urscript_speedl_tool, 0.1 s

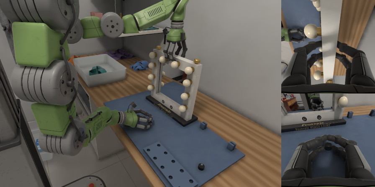R 56 571 729, 86 34 38, 40 0 -92, 0, tips 18 -7 142, 18 4 141, -18 17 145, -18 -17 145. L 180 286 868, 5 100 2, 83 -5 56, 26, tips 19 23 144, 18 -19 144, -18 -19 144, -18 23 145. Base. Camera 1391, 1 50 87, 100 -2 0

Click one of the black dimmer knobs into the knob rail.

speedl(in_tool([0.000, 0.000, 0.000, 0.00, 0.00, 0.00]), a=5) # right
rq_move(255) # right
set_thumb([0.000, -0.247, 0.130]) # right
set_index([0.000, 0.347, 0.195]) # right
set_middle([0.000, 0.348, 0.202]) # right
set_ring([0.000, -0.340, 0.199]) # right
speedl(in_tool([0.000, 0.000, 0.000, 0.00, 0.00, 0.00]), a=5) # left
rq_move(231) # left
set_thumb([0.000, 0.000, 0.000]) # left
set_index([0.000, 0.000, 0.000]) # left
set_middle([0.000, 0.000, 0.000]) # left
set_ring([0.000, 0.000, 0.000]) # left
set_base([0.000, 0.000, 0.00])
